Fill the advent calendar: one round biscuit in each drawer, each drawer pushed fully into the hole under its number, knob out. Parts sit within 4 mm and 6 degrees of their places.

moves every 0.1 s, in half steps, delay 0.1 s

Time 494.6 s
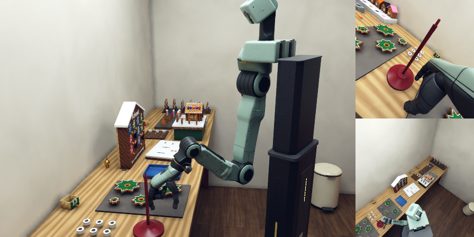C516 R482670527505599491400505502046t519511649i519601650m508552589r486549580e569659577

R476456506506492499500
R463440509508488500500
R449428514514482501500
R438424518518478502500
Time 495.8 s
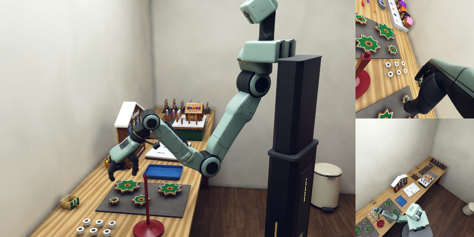C516 R439641540491595528411505455046t519511649i519601650m508552589r486549580e529643565

R418504525517472516500
R417504527517470516500
R419504528517470516500
R420504526516470518500
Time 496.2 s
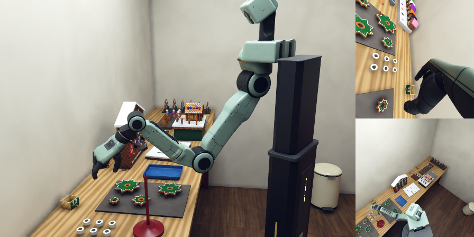C516 R419641547474589537423503437046t519511649i519601650m508552589r486549580e522639568

R417506527514470520500
R417510529513470522500
R419518528511470521500
R419528528511470521500
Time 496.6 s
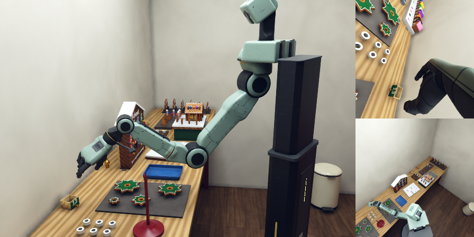C516 R399643553453580538439502421046t519511649i519601650m508552589r486549580e516635572

R423546528509472521500
R428562526507474520500
R439576522506476518500
R453580517502482515500
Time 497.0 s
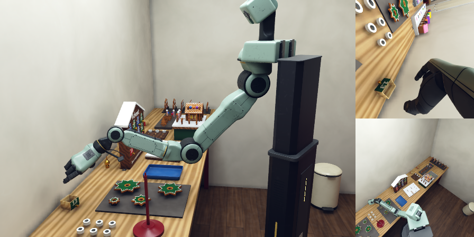C516 R382653559435569533456502410046t519511649i519601650m508552589r486549580e512632578

R470568511502488511500
R486556505501494506500
R498544501
R502532500
